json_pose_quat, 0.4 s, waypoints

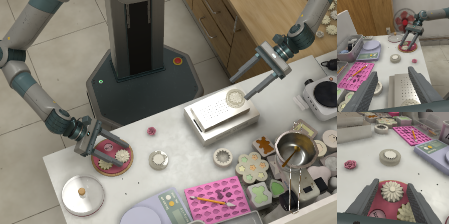R 569 -253 781, 45 70 -56, 84 -54 0, 64. L 553 179 993, 22 -85 -49, -97 -25 0, 70. Base. Camera 1384 -390 2545, -46 17 -87, 32 95 2
{"right": {"position": [0.569, -0.253, 0.781], "rotation": [0.224, -0.775, -0.422, -0.412], "gripper": 0.064}, "left": {"position": [0.553, 0.179, 0.993], "rotation": [0.310, 0.683, -0.526, 0.400], "gripper": 0.070}, "base": [0.000, 0.000, 0.000]}

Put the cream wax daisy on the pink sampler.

{"right": {"position": [0.568, -0.252, 0.797], "rotation": [0.225, -0.775, -0.425, -0.411]}, "left": {"position": [0.554, 0.179, 0.993]}, "base": [0.000, -0.001, 0.000]}
